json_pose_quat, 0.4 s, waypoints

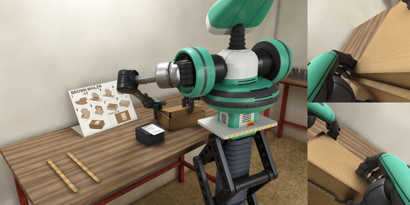R 439 -40 962, 27 0 -96, 96 1 27, 57, tips 15 13 124, 21 84 125, 4 86 125, -12 80 122, -27 81 109. L 565 96 906, 24 -24 -94, -67 66 -34, 59, tips 15 -10 124, 21 -84 125, 4 -84 125, -13 -85 122, -27 -86 109. Base. Camera -859 766 1559, 86 -39 -34, -42 -91 -3
{"right": {"position": [0.439, -0.040, 0.962], "rotation": [0.099, 0.696, 0.704, 0.096], "gripper": 0.057, "thumb": [0.015, 0.013, 0.124], "index": [0.021, 0.084, 0.125], "middle": [0.004, 0.086, 0.125], "ring": [-0.012, 0.080, 0.122], "little": [-0.027, 0.081, 0.109]}, "left": {"position": [0.565, 0.096, 0.906], "rotation": [0.062, -0.383, 0.908, -0.160], "gripper": 0.059, "thumb": [0.015, -0.010, 0.124], "index": [0.021, -0.084, 0.125], "middle": [0.004, -0.084, 0.125], "ring": [-0.013, -0.085, 0.122], "little": [-0.027, -0.086, 0.109]}, "base": [0.000, 0.000, 0.000]}

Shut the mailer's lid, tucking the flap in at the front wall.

{"right": {"position": [0.414, -0.040, 0.933], "rotation": [0.113, 0.694, 0.702, 0.110], "gripper": 0.059, "thumb": [0.015, 0.010, 0.124], "index": [0.021, 0.085, 0.125], "middle": [0.004, 0.084, 0.125], "ring": [-0.012, 0.084, 0.122], "little": [-0.027, 0.086, 0.109]}, "left": {"position": [0.565, 0.095, 0.907], "gripper": 0.060, "thumb": [0.015, -0.009, 0.124], "middle": [0.004, -0.085, 0.125], "ring": [-0.013, -0.084, 0.122]}}
